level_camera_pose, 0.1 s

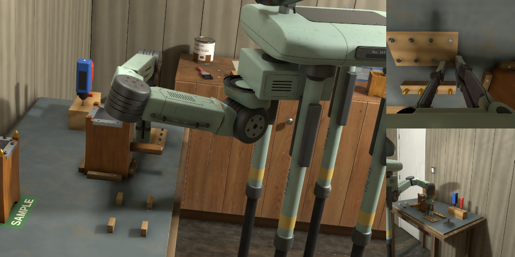R -80 762 1692, 0 100 0, -4 0 -100, 21. Base. Camera 816, 4 39 92, 99 -10 0
R480691673500600500496500400021 B500500500

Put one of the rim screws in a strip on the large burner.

R480693673500600500496500400021
